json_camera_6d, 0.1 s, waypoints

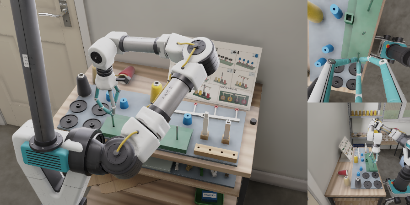R -173 38 1425, 2 73 68, -57 57 -59, 3, tips 0 -10 199, 8 3 199, -5 3 199. Base. Camera 1103, -4 -74 -68
{"arm": {"position": [-0.173, 0.038, 1.425], "rotation": [0.820, 0.376, -0.432, -0.572, 0.568, -0.592], "gripper": 0.003, "thumb": [0.000, -0.010, 0.199], "index": [0.008, 0.003, 0.199], "middle": [-0.005, 0.003, 0.199]}, "base": [0.000, 0.000, 0.000]}

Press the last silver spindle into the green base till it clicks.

{"arm": {"position": [-0.173, 0.045, 1.431], "rotation": [0.820, 0.365, -0.442, -0.572, 0.569, -0.591], "gripper": 0.000, "thumb": [0.000, -0.006, 0.197], "index": [0.001, -0.001, 0.197], "middle": [0.003, -0.002, 0.196]}, "base": [0.000, 0.000, 0.000]}
